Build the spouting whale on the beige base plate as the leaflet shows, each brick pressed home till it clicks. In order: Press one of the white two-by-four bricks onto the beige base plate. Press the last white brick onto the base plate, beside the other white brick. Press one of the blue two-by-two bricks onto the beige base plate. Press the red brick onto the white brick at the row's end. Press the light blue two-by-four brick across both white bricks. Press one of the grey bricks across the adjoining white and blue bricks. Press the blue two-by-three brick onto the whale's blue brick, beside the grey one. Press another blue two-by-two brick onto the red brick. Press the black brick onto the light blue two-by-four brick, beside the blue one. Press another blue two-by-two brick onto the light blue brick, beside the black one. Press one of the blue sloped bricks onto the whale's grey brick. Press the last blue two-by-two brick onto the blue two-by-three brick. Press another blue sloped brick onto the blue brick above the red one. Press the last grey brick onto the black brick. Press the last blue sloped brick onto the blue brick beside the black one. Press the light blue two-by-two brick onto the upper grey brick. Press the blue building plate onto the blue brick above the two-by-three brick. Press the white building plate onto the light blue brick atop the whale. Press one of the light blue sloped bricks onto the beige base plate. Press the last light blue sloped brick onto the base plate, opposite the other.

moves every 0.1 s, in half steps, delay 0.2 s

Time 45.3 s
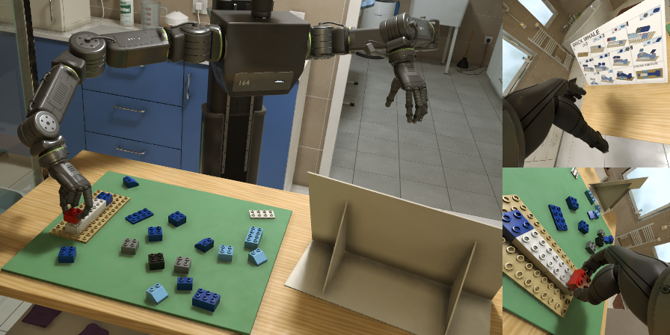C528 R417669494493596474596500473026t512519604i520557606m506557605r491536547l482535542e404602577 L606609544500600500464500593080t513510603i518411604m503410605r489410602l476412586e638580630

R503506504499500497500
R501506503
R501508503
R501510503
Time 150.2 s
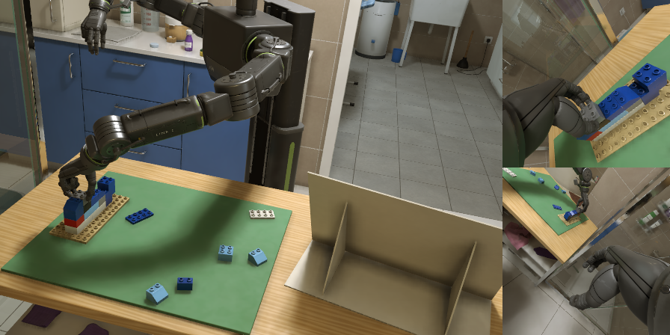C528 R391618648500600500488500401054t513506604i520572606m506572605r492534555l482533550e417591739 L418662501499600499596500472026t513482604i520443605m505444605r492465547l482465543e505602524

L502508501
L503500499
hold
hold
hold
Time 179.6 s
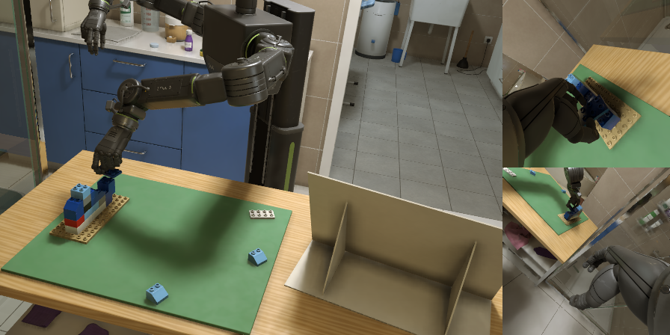C528 R391618648500600500488500401054t513506604i520572606m506572605r492534555l482533550e417591739 L428660526500600501541499591016t514481591i514442592m505462553r491465548l482465543e507592524

hold
hold
hold
hold
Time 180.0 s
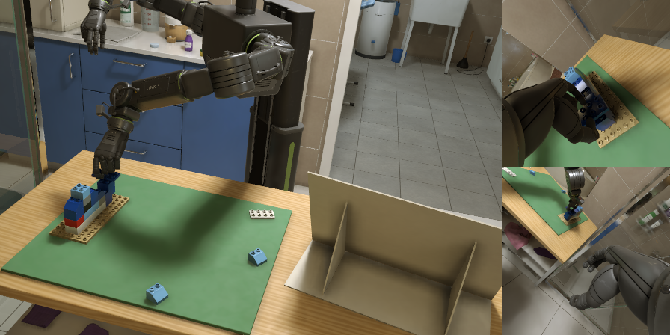C528 R391618648500600500488500401054t513506604i520572606m506572605r492534555l482533550e417591739 L427663527500600500527500596016t514481591i514442592m505462553r491465548l482465543e501590526

L501502503495498506500e494492504
L500506504490498511500e487484507
L502510505490498511500
L503510504
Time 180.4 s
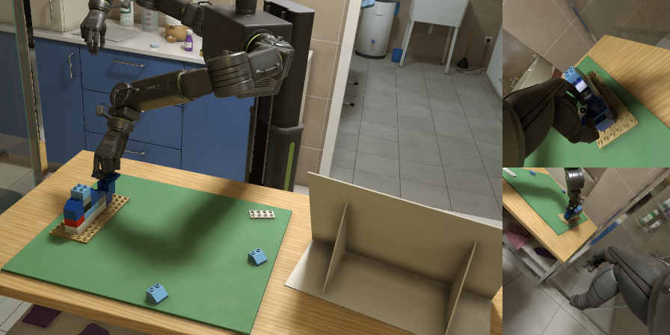C528 R391618648500600500488500401054t513506604i520572606m506572605r492534555l482533550e417591739 L427663527499600500526501596016t514481591i514442592m505462553r491465548l482465543e500590526

L504512502
L503512499
L502514501
L502516501
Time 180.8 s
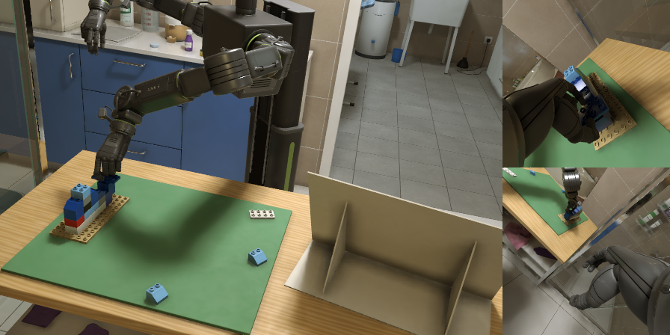C528 R391618648500600500488500401054t513506604i520572606m506572605r492534555l482533550e417591739 L427665527495600495525506597016t514481591i514442592m505462553r491465548l482465543e499589527

L502518501
L503522499
hold
L503514499
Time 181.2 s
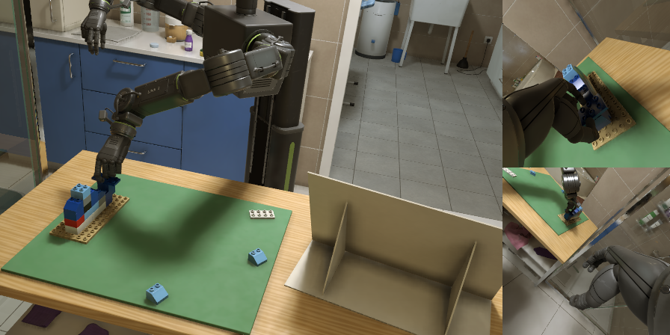C528 R391618648500600500488500401054t513506604i520572606m506572605r492534555l482533550e417591739 L427666527495600495525506597016t514481590i514441592m505462553r491465548l482465543e498590527

L503508499
L503500499
L503498499
hold
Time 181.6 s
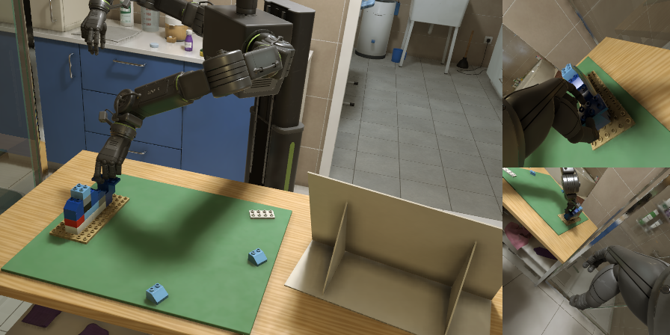C528 R391618648500600500488500401054t513506604i520572606m506572605r492534555l482533550e417591739 L427667527495600495525506597016t514481590i514441592m505462553r491465548l482465543e498590527

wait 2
L503498499t500497499i501505498
Lt500500499i500500499
L503496499t500501500i500499500
Lt500502500i500498500
Lt500503500i500497500
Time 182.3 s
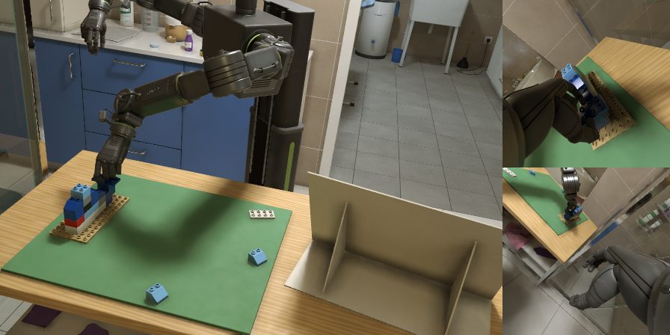C528 R391618648500600500488500401054t513506604i520572606m506572605r492534555l482533550e417591739 L427666527495600495525506597016t514481591i514441592m505462553r491465548l482465543e499590527

L502494501t499505500i499494500m500501502r500500501l500500501
L504472500500506500500t499505500i499494500m500501505r500500503l501502502
L513450500500516500500m500501506r500501503l500502504e530470493
L541446498500536500500m500500506r500501505l500501503
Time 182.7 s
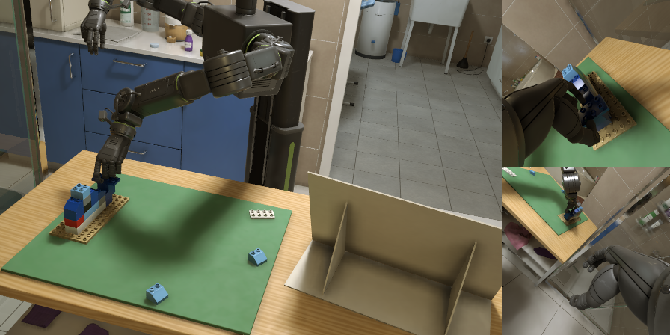C528 R391618648500600500488500401054t513506604i520572606m506572605r492534555l482533550e417591739 L427666527495600495526506596023t513485590i514437592m505463554r491465548l482465543e499590527

L574460499503558499500m500500504r500501504l500500502
L598482500503574499500m500500503r500501504l500500501e666516467
L611500502503582499500r500500502l500500501e689552476
L613508503501584498500r500500502l500500501e699570492
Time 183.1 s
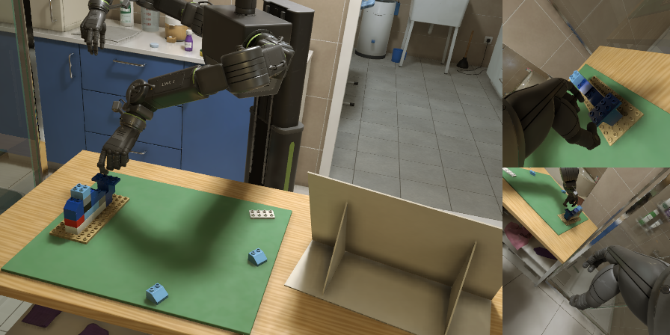C528 R391618648500600500488500401054t513506604i520572606m506572605r492534555l482533550e417591739 L433659527495600497545505589026t513488590i513434592m505463561r492466553l482467547e509586524

L614512501501586498500r500500501l501500501
L616514500499586497500l501500501
L616514500498586499500l500500501
L615514502500586500500l500500502
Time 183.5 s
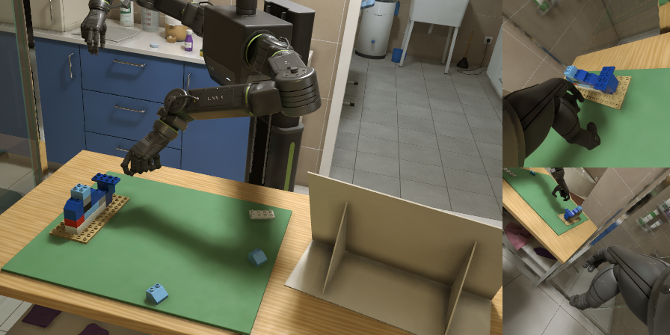C528 R391618648500600500488500401054t513506604i520572606m506572605r492534555l482533550e417591739 L451660527496600500580503560026t513488590i513434592m505463562r492466556l482467548e539594521

L614514501500586500500
L613514498500586500500
L613512498500586500500
L614512501500586500500
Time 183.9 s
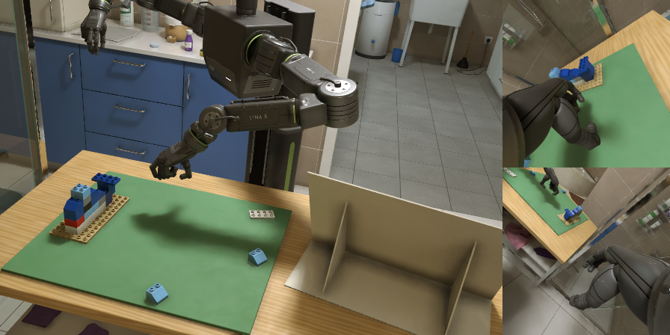C528 R391618648500600500488500401054t513506604i520572606m506572605r492534555l482533550e417591739 L469663527498600501599502516026t513488590i513434592m505463562r492466556l482467550e564602529

L614512501502586501500e555526547
L613512503502586501500
L613512503502588501500
L613514503502588501500
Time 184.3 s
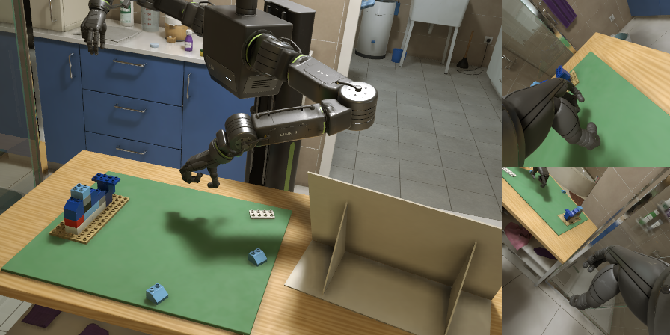C528 R391618648500600500488500401054t513506604i520572606m506572605r492534555l482533550e417591739 L485665526499600501597501476026t513488590i513434592m505463562r492466556l482467550e577606538

L614514503501588498500e516486513
L615514502501588498500e511470505
L615514502499586497500e504456497
L611516502499586497500e499450493
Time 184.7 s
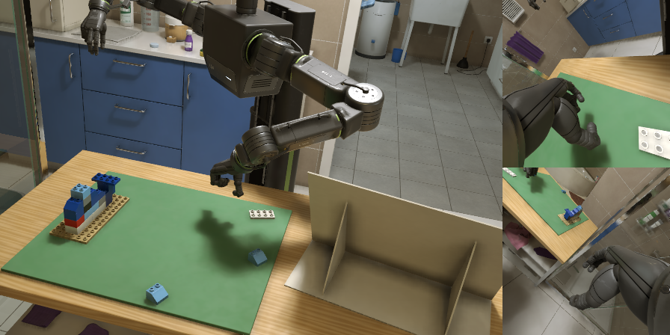C528 R391618648500600500488500401054t513506604i520572606m506572605r492534555l482533550e417591739 L505667527499600501572501430026t513488590i513434592m505463562r492466556l482467550e582608543

Re500502500 L604522503499582497500e493442487
L582526501501570498500e485450486
L557530502501554498500e480464481
L533524501501534498500e480482481
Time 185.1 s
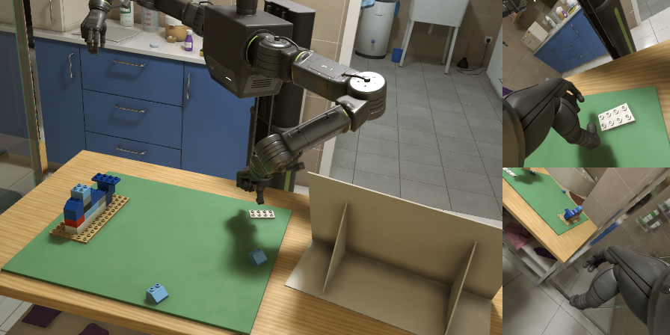C528 R391618648500600500488500401054t513506604i520572606m506572605r492534555l482533550e417591739 L522670527499600500534500406026t513488590i513434592m505463562r492466556l482467550e583601544

hold
L508504502501508498500
hold
hold
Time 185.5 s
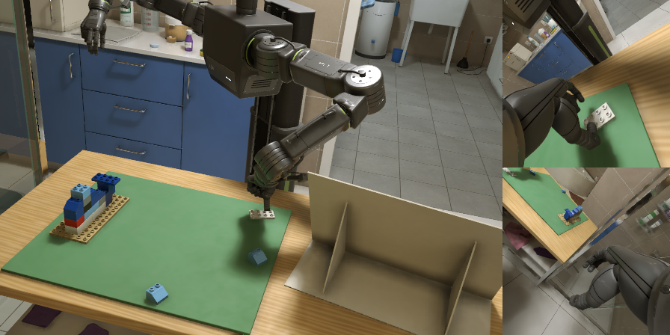C528 R391618648500600500488500401054t513506604i520572606m506572605r492534555l482533550e417591739 L527674526499600500515500401026t513488590i513434592m505463562r492466556l482467550e581597541

hold
L496512500
L492526498e478496482
L492538498e473494478
L494542499e471494477
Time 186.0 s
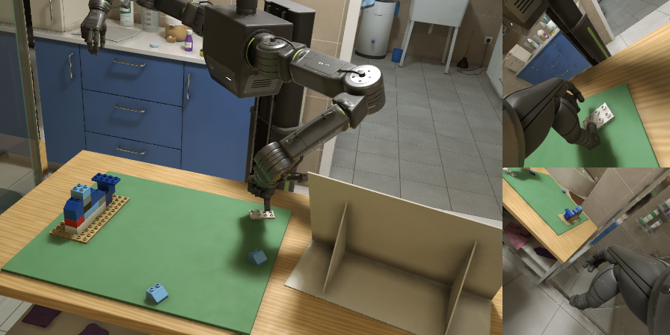C528 R391618648500600500488500401054t513506604i520572606m506572605r492534555l482533550e417591739 L527674527500600501514501401026t513488590i513434592m505463562r492466556l482467550e580597541

L498538499
L501530503
L501520503
L501514503
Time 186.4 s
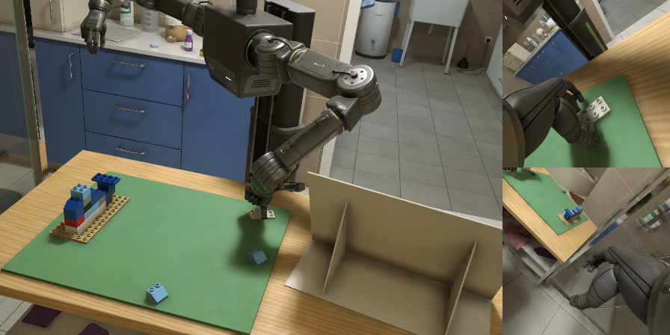C528 R391618648500600500488500401054t513506604i520572606m506572605r492534555l482533550e417591739 L526681526500600501514501401026t513488590i513434592m505463562r492466556l482467550e576596537

hold
hold
Lt501500500
hold
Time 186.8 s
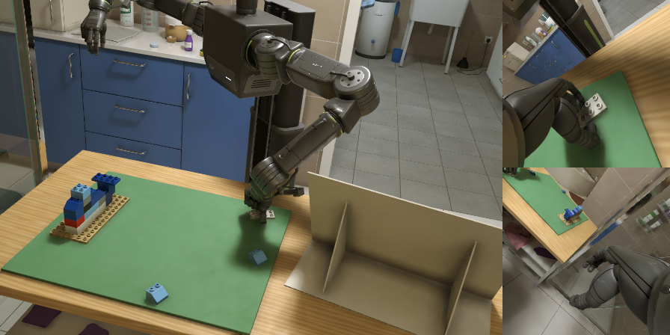C528 R391618648500600500488500401054t513506604i520572606m506572605r492534555l482533550e417591739 L526683526500600501514501401026t513488590i513434591m505463562r492466556l482467550e575596536

hold
L502496501t501496500i500505500
L502492501
Lt500496500
L502492501i501505500
Lt500498500i501505500
Li500505500
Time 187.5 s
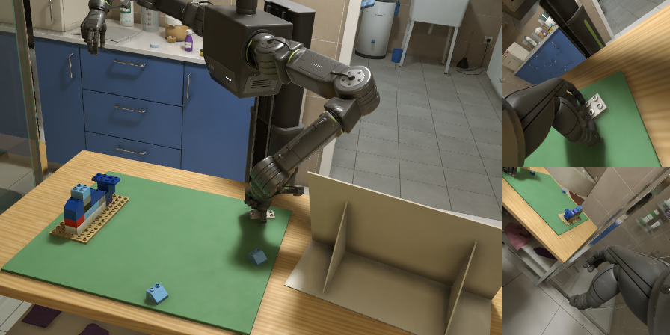C528 R391618648500600500488500401054t513506604i520572606m506572605r492534555l482533550e417591739 L526683526500600501514501401021t514485590i514438591m505463562r492466556l482467550e575596536

Lt500497500i500505500
Lt500499500i500501500
Lt500497499i500503499m500500499r500500499l500500499
Lt500494498i501506497m500500497r500500497l500500498
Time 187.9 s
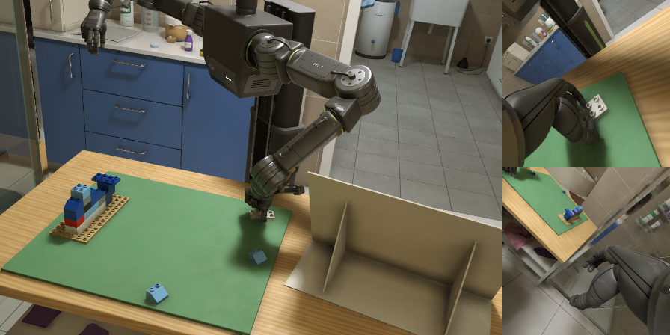C528 R391618648500600500488500401054t513506604i520572606m506572605r492534555l482533550e417591739 L526682526500600501514501401017t514483590i514443592m505463562r492466556l482467550e575596537

Lt501493498i502508497l501500498
Lm500500497l501499498
L501494503i501508496m500500497r500500498l501499498
L499484502r500500498
L494464499500496500500m500500497r500500498l500500498
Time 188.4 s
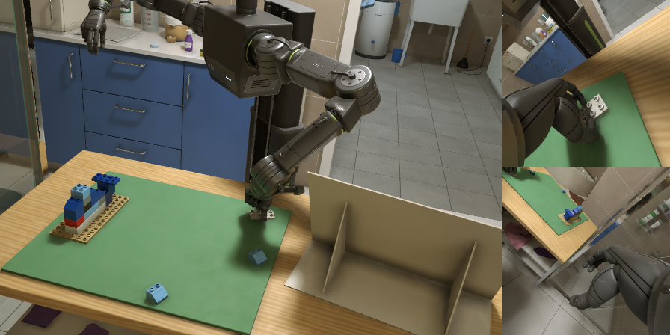C528 R391618648500600500488500401054t513506604i520572606m506572605r492534555l482533550e417591739 L526682526500600500514500401016t514482591i515442592m505463559r492466553l482467548e575596537

L479446496500490500500
L448440488500480500500t499493497m500500498r500500498l500500498e495492497
L414444479500470500500m500500498r500500498
L388452473500464500500
